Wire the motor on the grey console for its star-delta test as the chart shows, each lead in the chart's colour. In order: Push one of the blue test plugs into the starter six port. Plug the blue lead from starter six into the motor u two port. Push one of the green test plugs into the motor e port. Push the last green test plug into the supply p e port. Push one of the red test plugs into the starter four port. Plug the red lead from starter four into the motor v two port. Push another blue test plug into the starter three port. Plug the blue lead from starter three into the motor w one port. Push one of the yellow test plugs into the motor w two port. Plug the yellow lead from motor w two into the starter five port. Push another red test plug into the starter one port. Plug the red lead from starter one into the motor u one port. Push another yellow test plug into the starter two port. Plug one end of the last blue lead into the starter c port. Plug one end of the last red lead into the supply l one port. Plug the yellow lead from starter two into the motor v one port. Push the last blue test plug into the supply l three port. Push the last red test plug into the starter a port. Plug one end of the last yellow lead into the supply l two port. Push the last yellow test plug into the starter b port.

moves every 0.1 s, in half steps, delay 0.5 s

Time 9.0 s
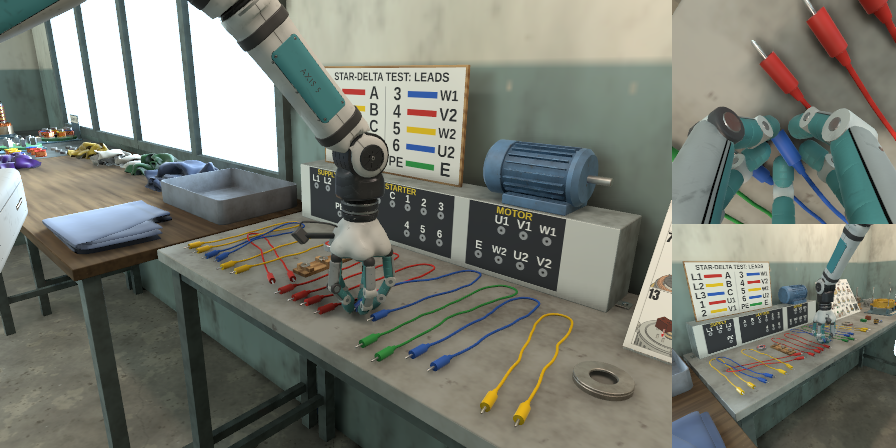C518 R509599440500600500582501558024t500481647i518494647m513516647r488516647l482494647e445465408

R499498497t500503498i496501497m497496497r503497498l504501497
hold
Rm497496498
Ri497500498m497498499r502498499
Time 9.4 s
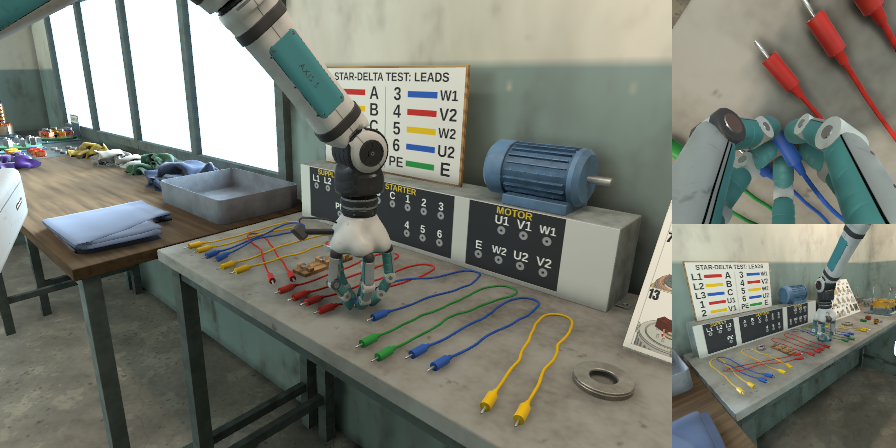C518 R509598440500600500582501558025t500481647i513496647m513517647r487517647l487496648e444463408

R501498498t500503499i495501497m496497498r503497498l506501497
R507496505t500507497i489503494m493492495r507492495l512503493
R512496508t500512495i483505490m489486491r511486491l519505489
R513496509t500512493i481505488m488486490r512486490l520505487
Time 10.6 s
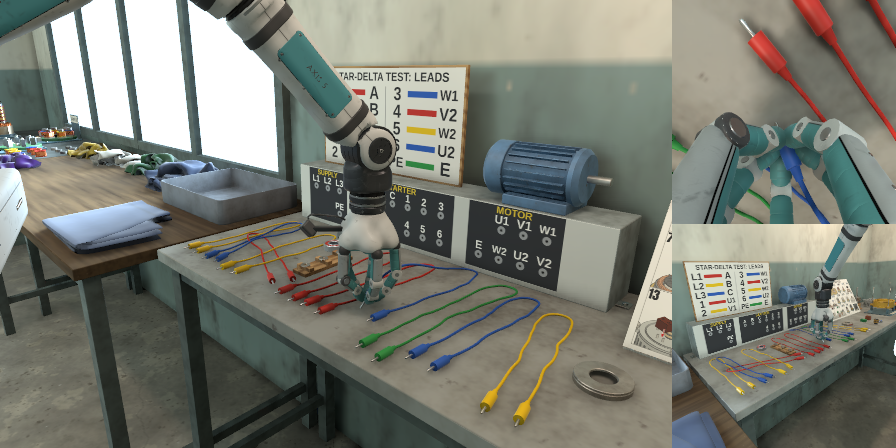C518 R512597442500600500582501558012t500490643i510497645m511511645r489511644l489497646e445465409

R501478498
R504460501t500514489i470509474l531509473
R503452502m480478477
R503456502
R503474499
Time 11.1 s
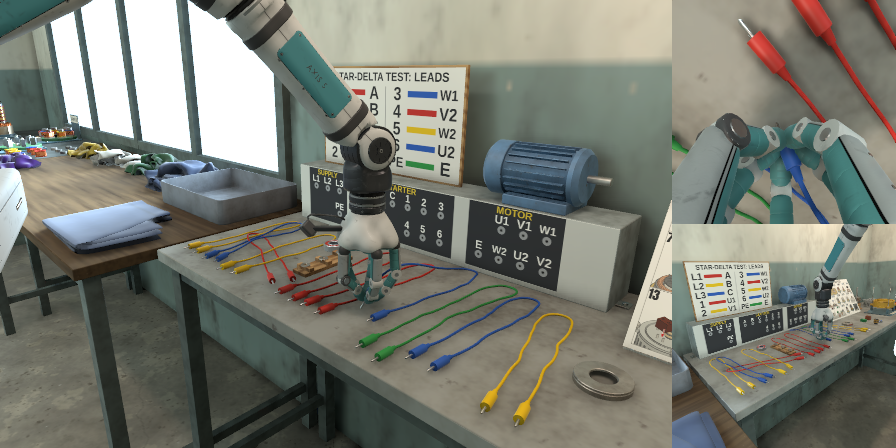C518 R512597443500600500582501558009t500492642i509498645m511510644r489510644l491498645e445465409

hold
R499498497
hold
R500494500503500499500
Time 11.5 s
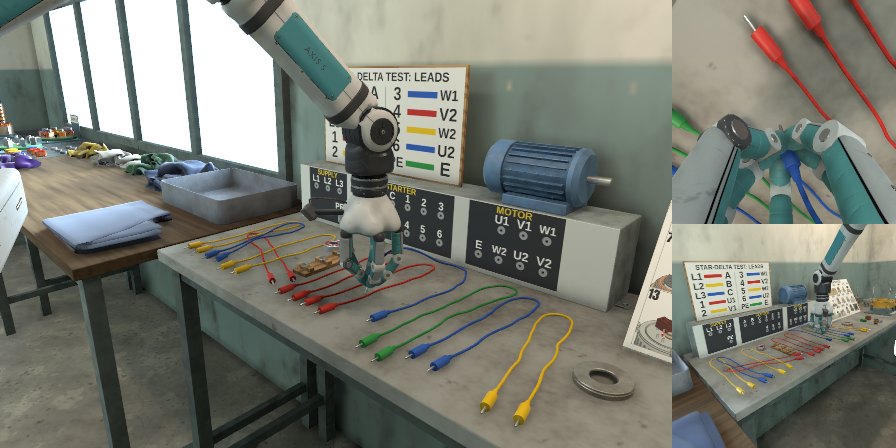C518 R513589443500600500582500558008t500493641i509498645m511509644r489510643l491498645e443462408

R504476505507508500500
R508456510515520503500
R513446516528538505500
R517446521542556509500
R520452524548566516500
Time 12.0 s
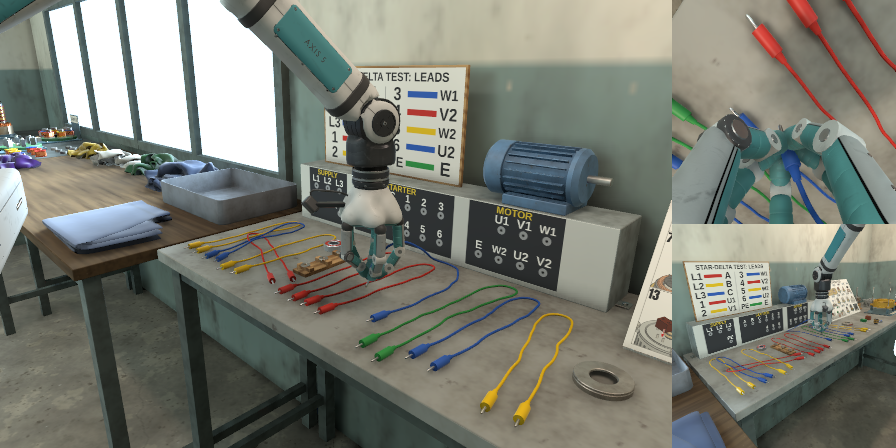C518 R513587443500600500582501558008t500493641i509498645m511509644r489510643l491498645e443461407

R522462527550570519500
R523474533550572522500
R524484536550572527500
R524496536548570528500
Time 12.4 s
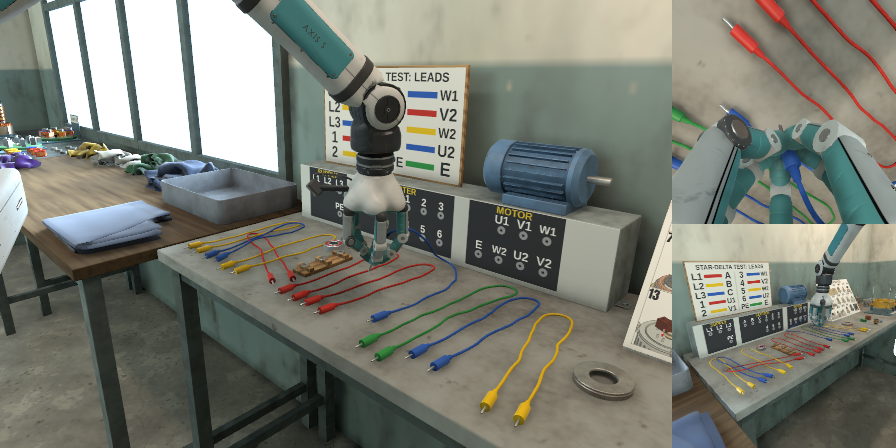C518 R515580447499599512590496544008t500493641i509498645m511509644r489510643l491498645e441457404

R524504536546570532500
R520510538545570533500
R520514538544570535500
R518520537543570537500
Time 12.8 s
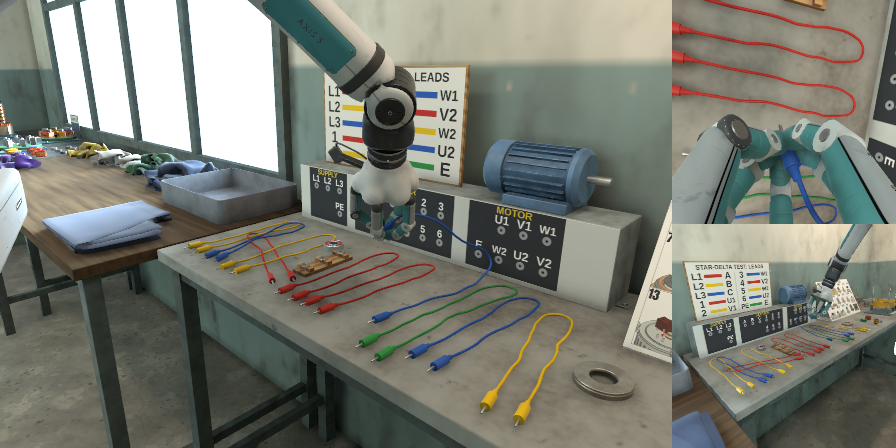C518 R520571454501588547600503492008t500493641i509498645m511509644r489510643l491498645e442455397

R520522538542570538500
R521526541541570540500
R524528543541570540500m479478477
R524534546540570537500
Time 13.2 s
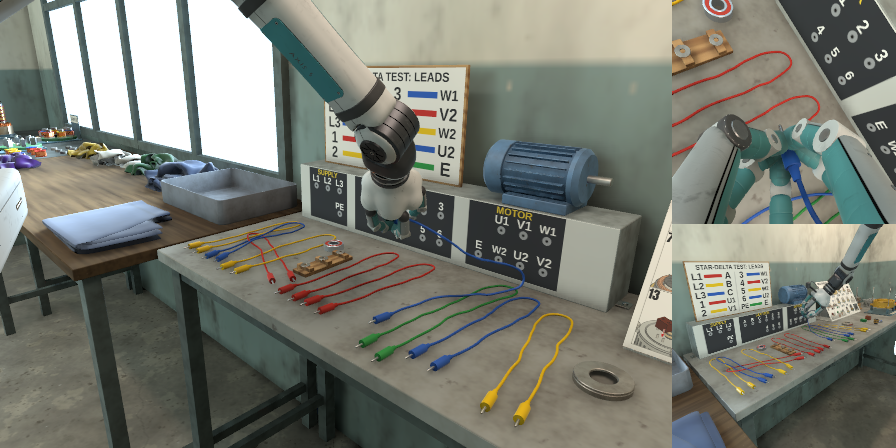C518 R526571464514569570579535449008t500493641i509498645m511509644r489510643l491498645e445458396

R526538547538568536500
R531548550536562532500
R536556554535554527500
R532554546522534517500l531508473
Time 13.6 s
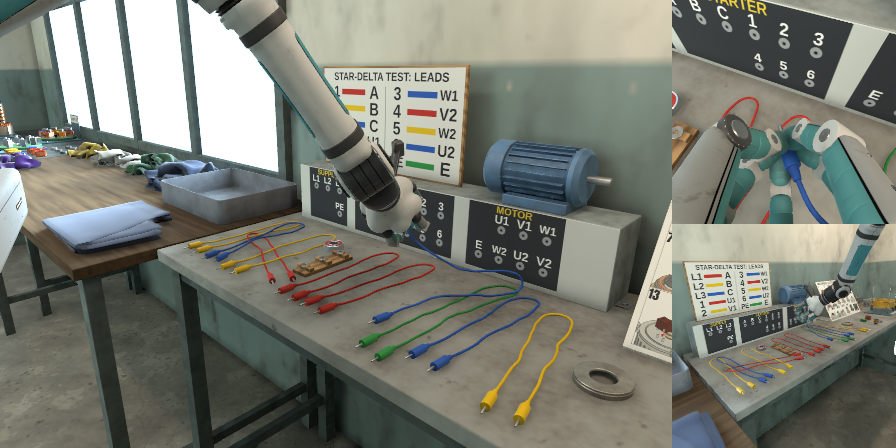C518 R532575472536553576531571436008t500493641i509498645m511509644r489510643l491498645e447464401

R522542532
R511522515
hold
hold
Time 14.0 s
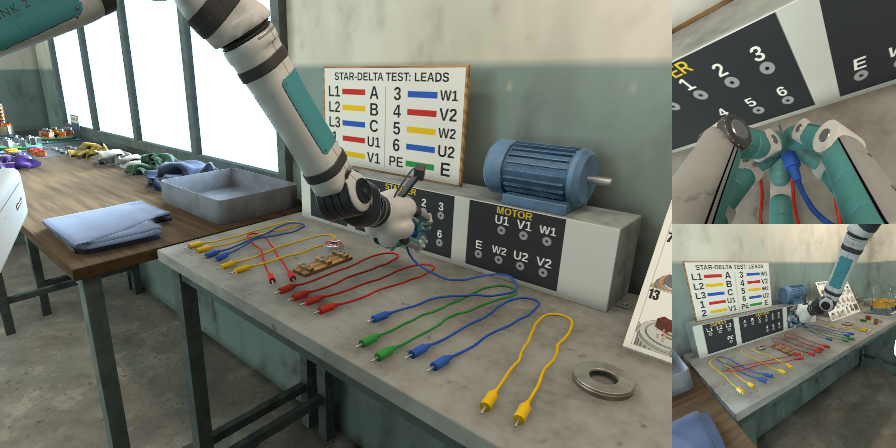C518 R539583483559545567481588457008t500493641i509498645m511509644r489510643l491498645e449473412

hold
hold
R500500500
R503500502
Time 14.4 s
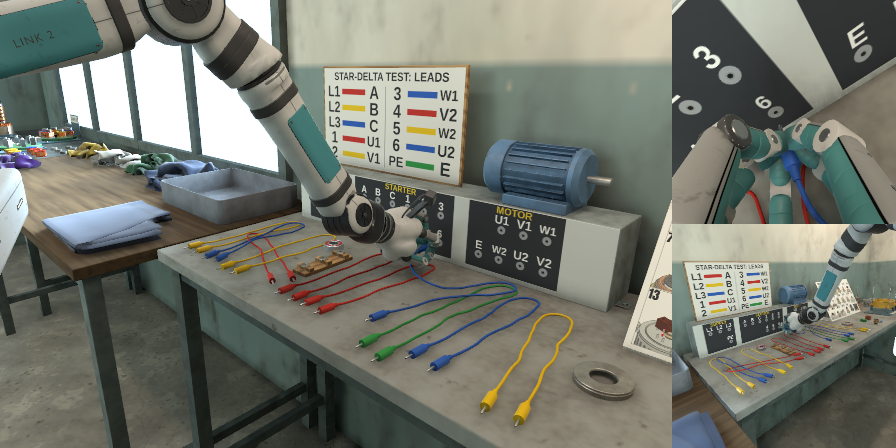C518 R545593490565544562468590469008t500493641i509498645m511509644r489510643l491498645e450484418

R507500505
R508498506
R505498506
R505496506
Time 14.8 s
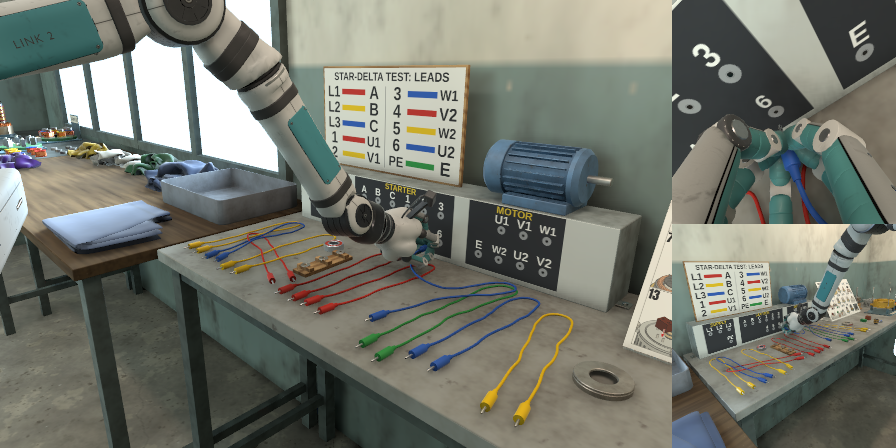C518 R545593490565544562468590469008t500493641i509498645m511509644r489510643l491498645e450485418

R507498505
R508498503
R507496505
R507496505
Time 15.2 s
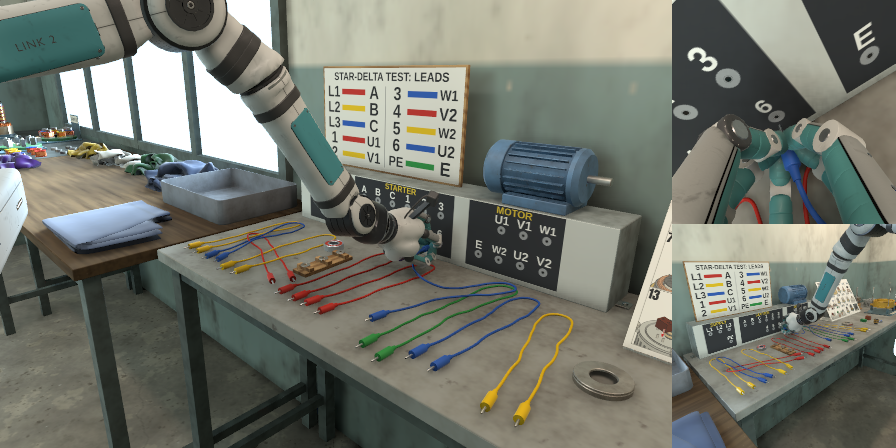C518 R546593492565544562468590469008t500493641i509498645m511509644r489510643l491498645e451486419

R507498505
R507498505
R507498507
R507498507
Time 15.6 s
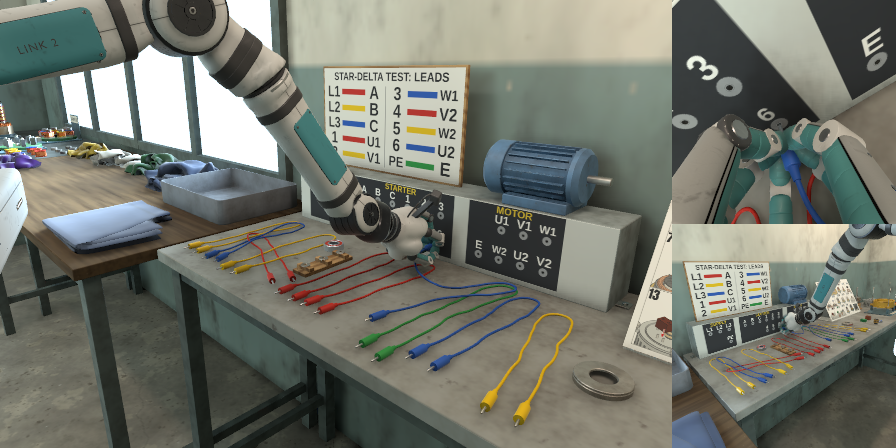C518 R548593493565544562468590469008t500493641i509498645m511509644r489510643l491498645e451488419

R509496508
R510498510t500513491
R512498511501500498500
R510498510
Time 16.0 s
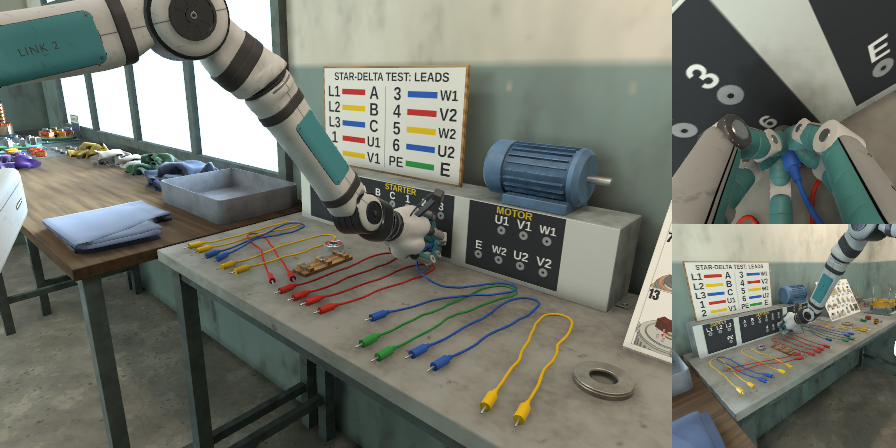C518 R549593495565544562468590469008t500493641i509498645m511509644r489510643l491498645e451489420

R514498512r519479479l531509474
R517498514
R519498518
R521500519l531508474
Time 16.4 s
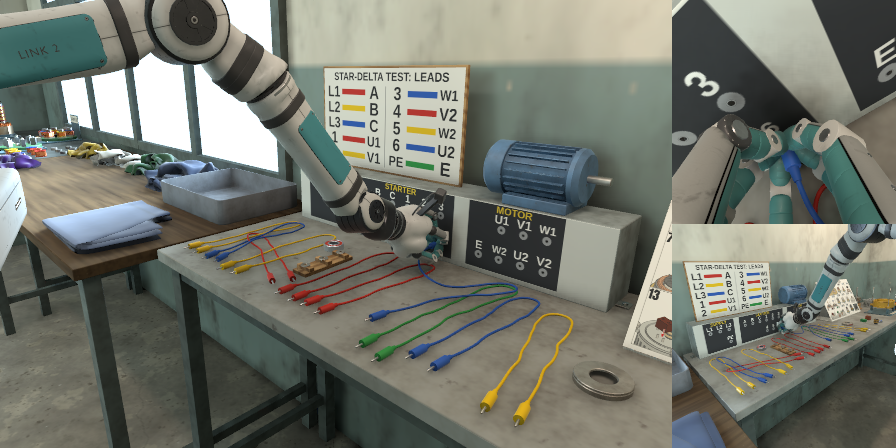C518 R551593496565544562468590469008t500493641i509498644m511509644r489510643l491498645e451490420

R500500500
hold
R503500502500500500500
R503500502
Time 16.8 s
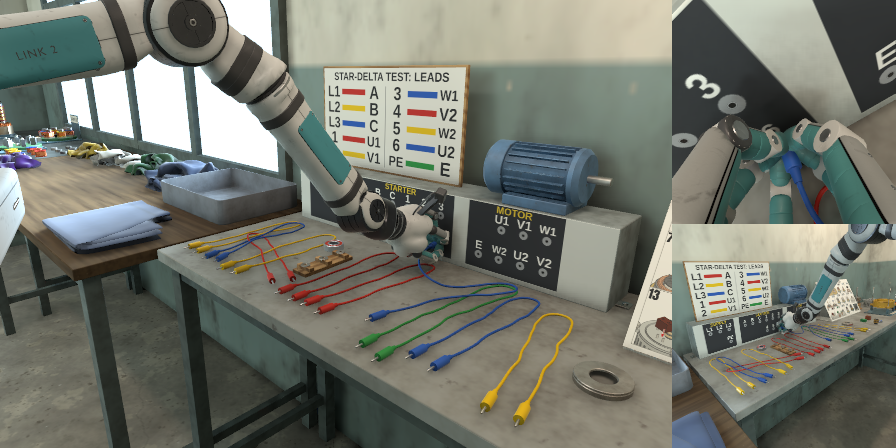C518 R551593496565544562468590469008t500494640i509499644m511510644r489510643l491499644e451491420

hold
hold
R500500500t500506496i483505489m489488490r511488491l517505489
R497500498t500501500i499500500m500499500r500499500l501500500
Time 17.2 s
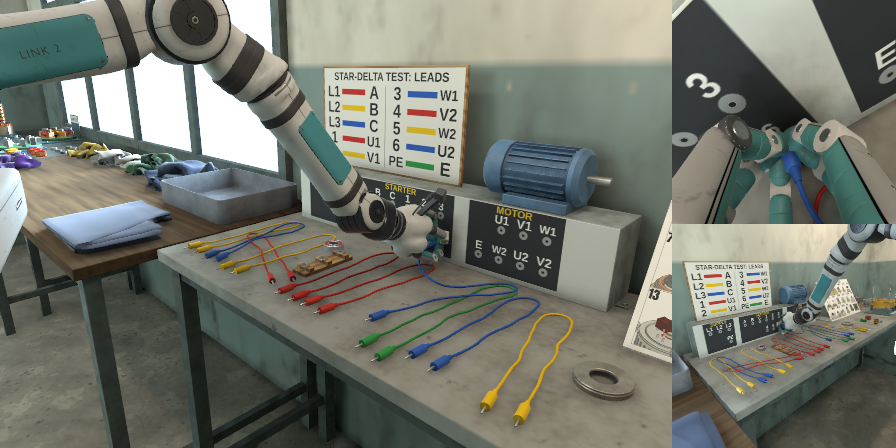C518 R551593496565544562469590469008t500494641i509498644m511509644r489509643l491498645e451490420

R495500497t500499500i501500500m500501500r500501500l499500500
R495500494
R481496482t500498500i502499499m500502499r500502499l498499499
R464488464498498499500t500497501i503499500m500502500r499503500l497499500
R449466443490486493500t500495500i505498499m502504499r498503500l495498499
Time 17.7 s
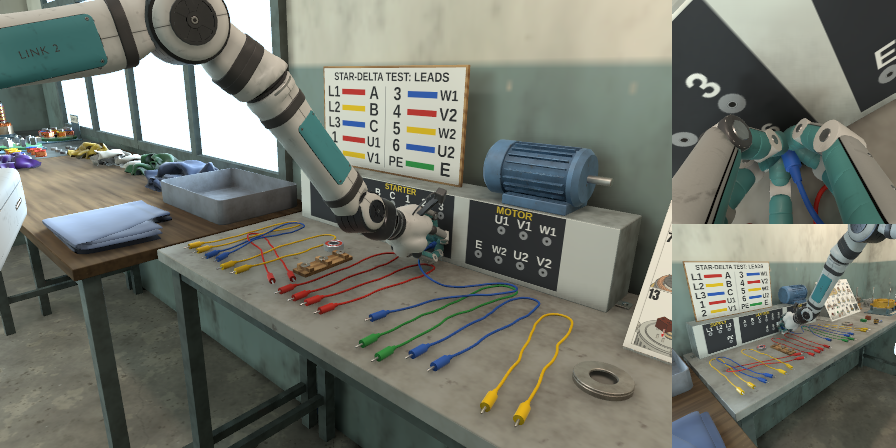C518 R550593496565544562469590469009t500493641i509498645m511510644r489510644l491498645e451490420

R441446430479470485500t500494501i507497500m501504500r498503501l494497500
R447436432468452473500t500493503i506497501m500504501r499504502l493497501
R460436438462436464500t500493504m499503502r500503502
R471442444459430457500i503499501
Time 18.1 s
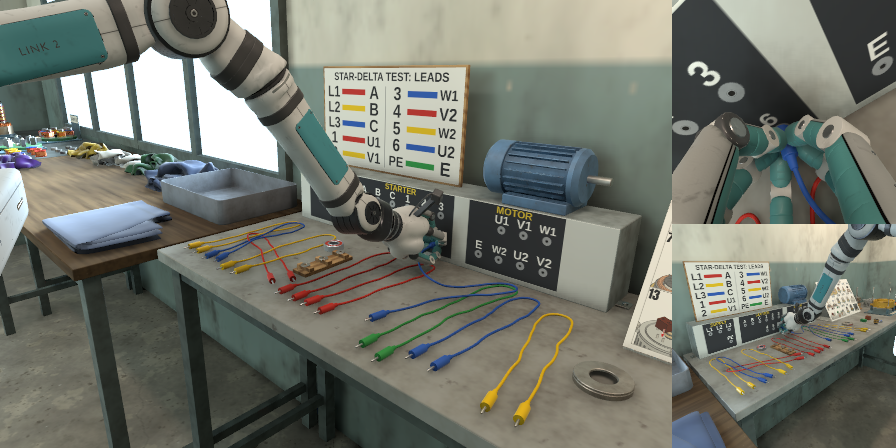C518 R548593493565544562469590469014t500490642i513497645m513512645r488512644l488497645e451488420

R476448447458426455500t500496502l498499501
R479456449456426455500
R483462447456426455500r501501500
R483470447454426457500t500499500
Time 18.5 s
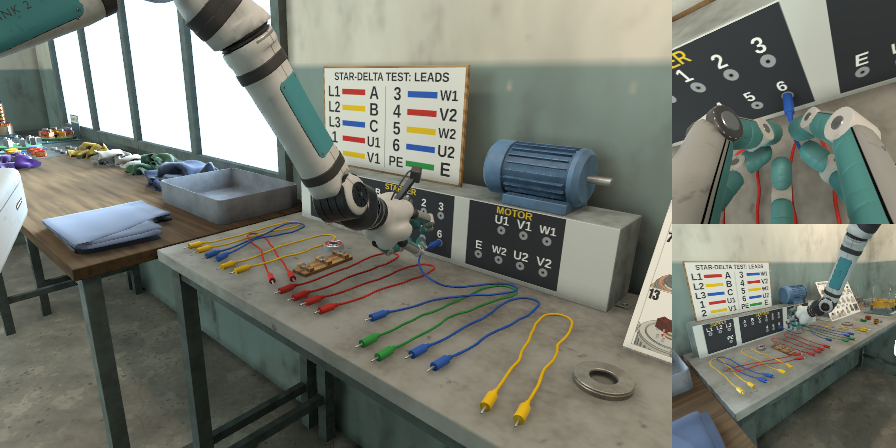C518 R536582480554547570494585447024t500483644i519494645m514517645r486516645l481494646e448472411

R482480444453426458500
R484486445452424460500
R485494444448422462500
R484504443446422463500
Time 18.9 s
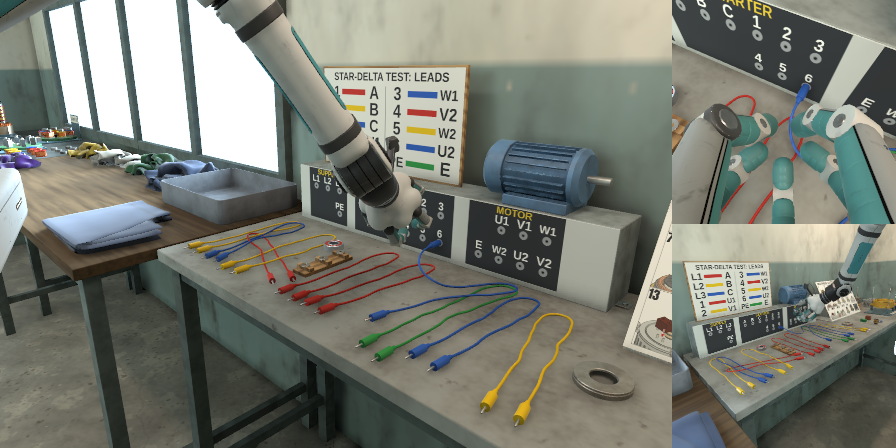C518 R530572469531556576552557436028t500478647i521494646m513518646r486518646l479493647e446461399

R482516444443420466500
R481526446442418472500
R483538447440418478500
R482546449441424484500
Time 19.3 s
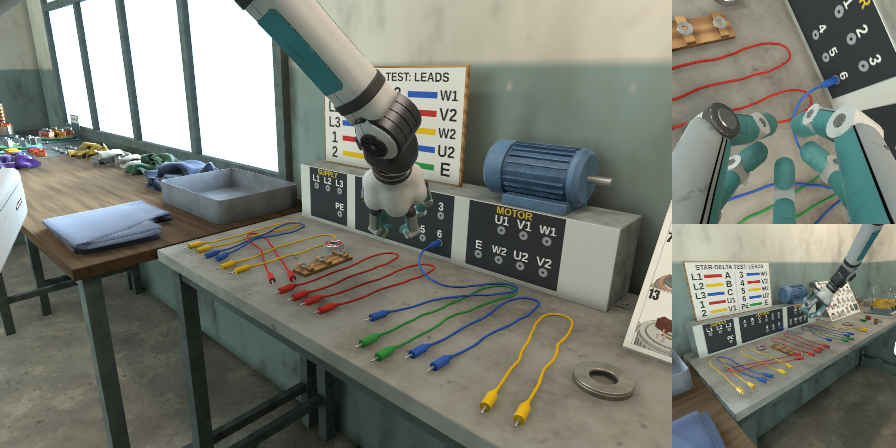C518 R526569457511575565593516466029t500477647i521493646m513518646r487518646l479493647e444456394

R484546455452440492500
R488540465466458496500
R492524480482478498500
hold
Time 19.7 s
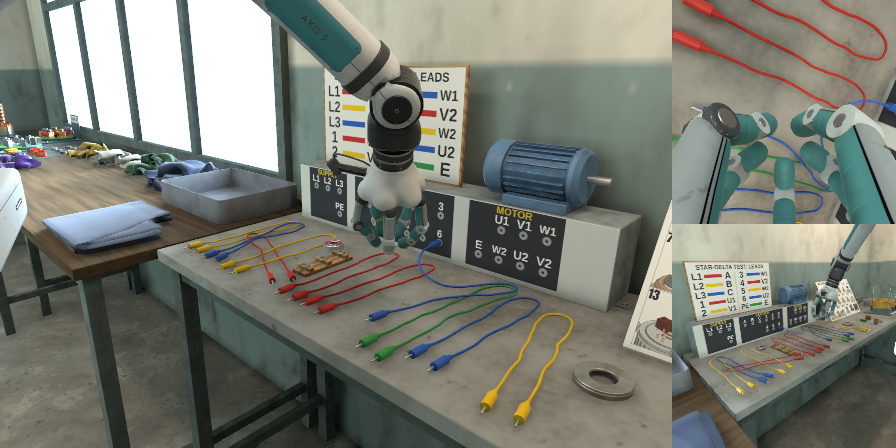C518 R521574444501595532596490525029t500477647i521493646m513518646r487518646l479493647e442455396

R499498497
hold
R499502497
R495526494497506501500
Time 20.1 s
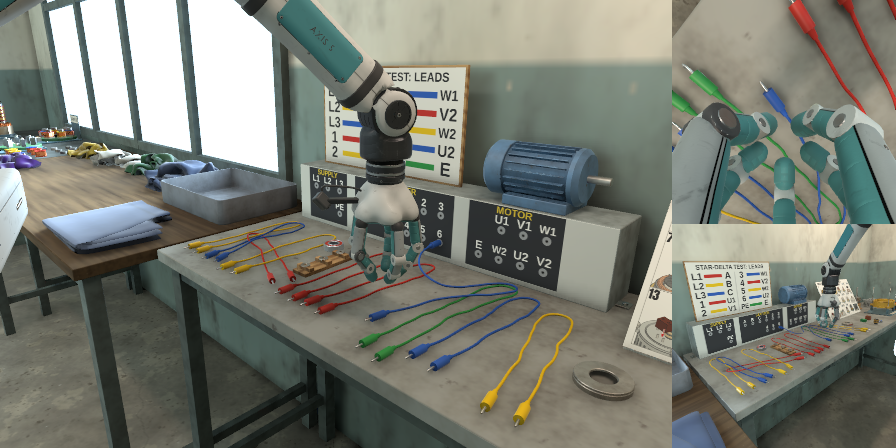C518 R518584435500600502578499563029t500477647i521493646m513518646r487518646l479493647e443459402

R489552488497510501500
R490560490500508500500
R493554493500504500500
R496544495
R498532496
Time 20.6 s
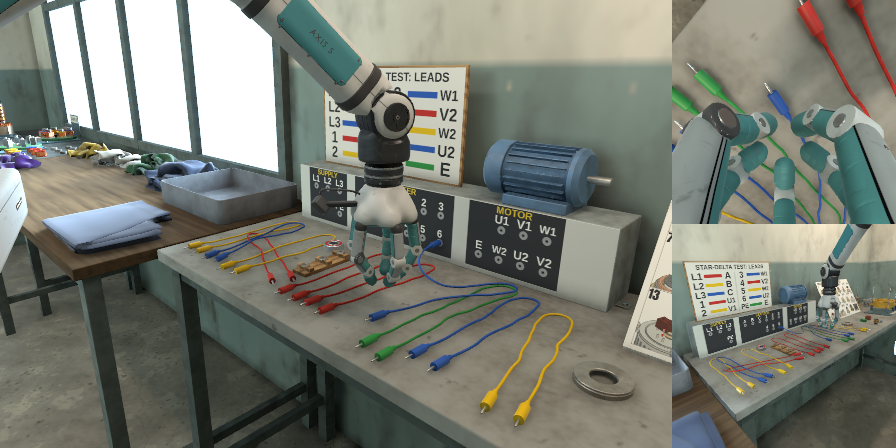C518 R518585435500600501577499563029t500477647i521493646m513518646r487518646l479493647e444459402

R498516499
hold
R498500499
hold
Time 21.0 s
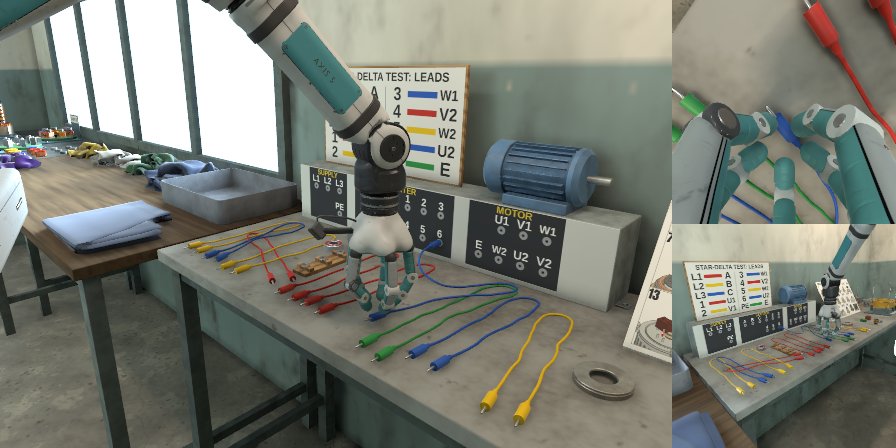C518 R516597433500600499581501559029t500477647i521493646m513518646r487518646l479493647e447465404

Rt500502500i499500500m499499500r500499500l502500500
R498494499t500505500i496501500m497497500r502496500l505501500
R498486499t500503500
R499484497t500499500i496501500m499498500r503496500l505502500
